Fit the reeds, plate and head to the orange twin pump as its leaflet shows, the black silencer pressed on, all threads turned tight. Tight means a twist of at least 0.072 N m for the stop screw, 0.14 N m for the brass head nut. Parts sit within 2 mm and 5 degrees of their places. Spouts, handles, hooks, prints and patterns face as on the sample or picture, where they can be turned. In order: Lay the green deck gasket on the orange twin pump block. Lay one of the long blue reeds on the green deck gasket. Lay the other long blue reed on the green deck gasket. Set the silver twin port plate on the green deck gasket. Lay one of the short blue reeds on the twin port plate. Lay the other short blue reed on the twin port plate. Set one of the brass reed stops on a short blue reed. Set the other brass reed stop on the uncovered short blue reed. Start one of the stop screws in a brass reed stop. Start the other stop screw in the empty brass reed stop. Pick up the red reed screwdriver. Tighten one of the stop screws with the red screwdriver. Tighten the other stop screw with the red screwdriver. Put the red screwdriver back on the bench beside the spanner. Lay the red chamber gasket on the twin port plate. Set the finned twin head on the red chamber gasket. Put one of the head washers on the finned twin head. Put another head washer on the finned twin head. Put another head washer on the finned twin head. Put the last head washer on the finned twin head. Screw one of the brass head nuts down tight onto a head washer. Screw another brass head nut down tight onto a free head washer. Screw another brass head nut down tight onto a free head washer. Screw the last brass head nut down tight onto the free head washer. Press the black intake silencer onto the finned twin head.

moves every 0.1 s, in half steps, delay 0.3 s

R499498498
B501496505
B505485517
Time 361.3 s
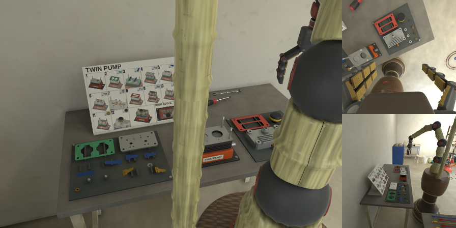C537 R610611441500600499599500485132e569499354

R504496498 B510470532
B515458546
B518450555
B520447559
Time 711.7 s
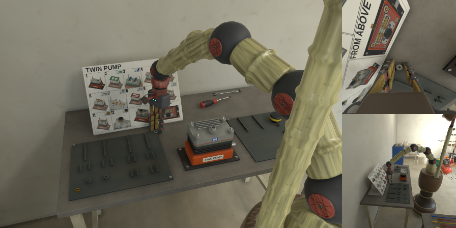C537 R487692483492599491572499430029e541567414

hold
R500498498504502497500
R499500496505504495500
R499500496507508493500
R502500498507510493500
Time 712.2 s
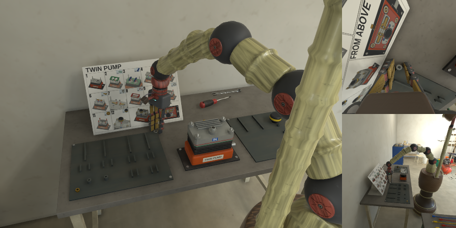C537 R487692483492599491571500430029e542566414

R502500498507510493500
R502498498505510493500
R502498498503506495500
R502498498502502500500
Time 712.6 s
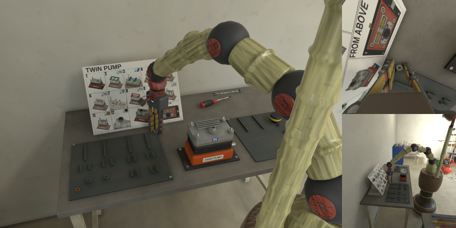C537 R487693483497600497567499426029e540566412

hold
hold
R504496497500502500500
R506494497
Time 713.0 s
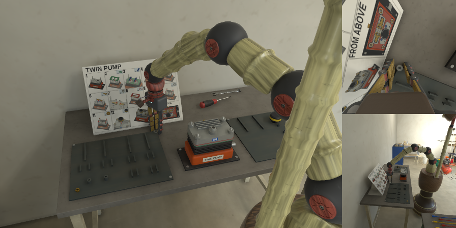C537 R487693483500600499565499424029e538566411

R506494497500502500500
hold
hold
hold
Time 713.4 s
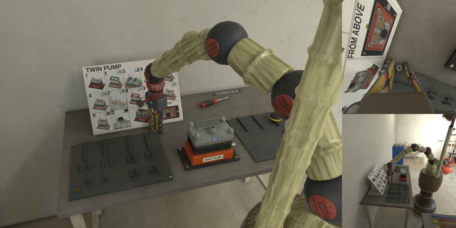C537 R487693483501600499564499423029e539565411

R502496502
hold
R504494499
hold
hold
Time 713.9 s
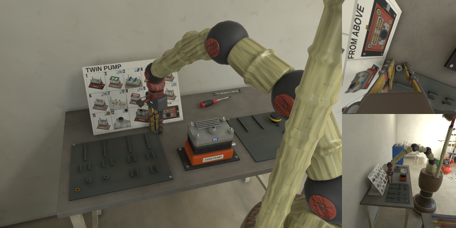C537 R488693483501600499564499423029e539565411

hold
R500498498
R500498498500500500487
hold
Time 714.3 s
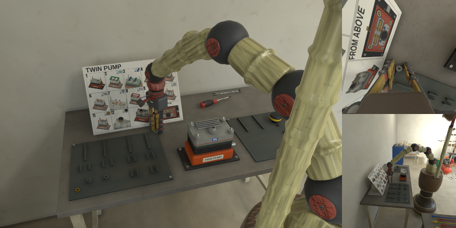C537 R488693483500600499563499423029e539565411

R502494498
hold
hold
R502496498
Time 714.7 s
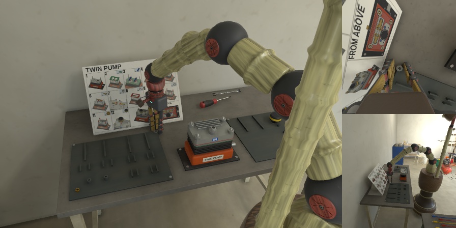C537 R488693483501600499563499423026e539565411

hold
R502496498500500502493
R502496498500500502504
hold
hold
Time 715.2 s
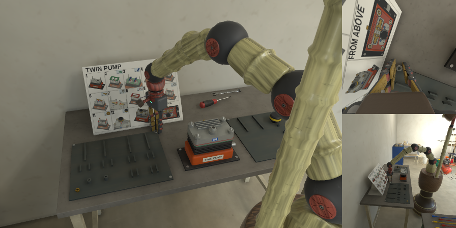C537 R488693483501600499563499423020e539565411

hold
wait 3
R501482496
R505468491
R518444477
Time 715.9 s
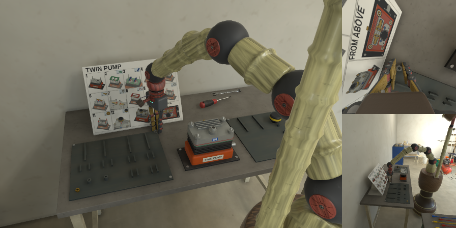C537 R488693483500600500563500422018e539565411

R534432462
R544422450500502500500
R551424441
R553424439498502498500
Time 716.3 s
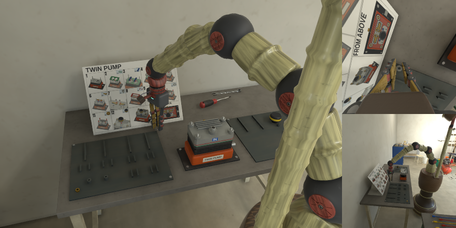C537 R490685480500600500563500423018e541560408

R553424438
R553424438
R554422436498502498500
R554424434
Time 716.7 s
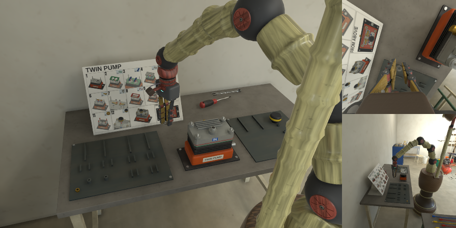C537 R499671470499600500562501422018e550544396

R556430434
R563454427498502498500
R568476420
R566492422
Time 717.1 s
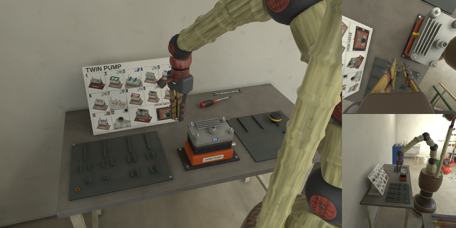C537 R511653454499600500562501421018e561530382

R559498431
R539508453
R520516476
R507514493
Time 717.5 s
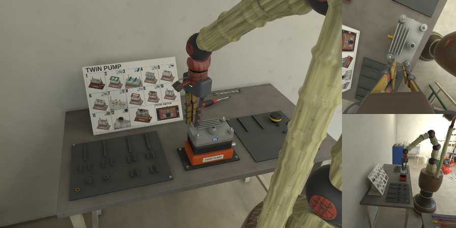C537 R525649438499600500561500421018e572522366

hold
hold
hold
hold
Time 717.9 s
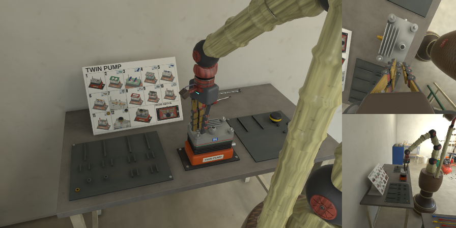C537 R528652434500600499561499421018e575521363

hold
R502500498
R502504498
R502508498
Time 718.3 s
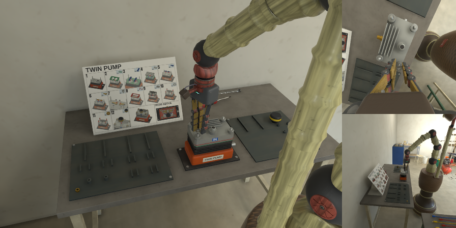C537 R528652434500600499561499421018e575521363

R504508497
R504508497
R502508498
R502508498
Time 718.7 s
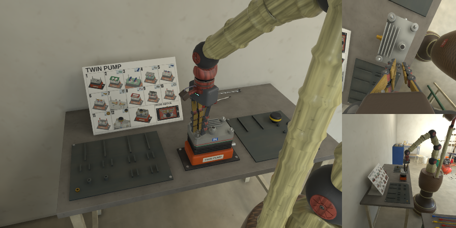C537 R528653434500600499561499421018e575522363

R502506498
hold
hold
R504498497
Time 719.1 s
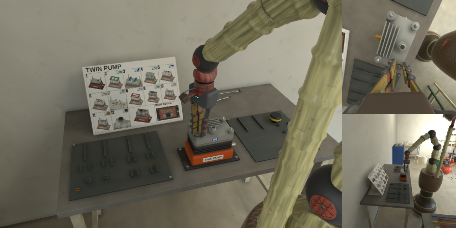C537 R528656434500600499561499421018e574522364

hold
hold
hold
R502496498500502500511
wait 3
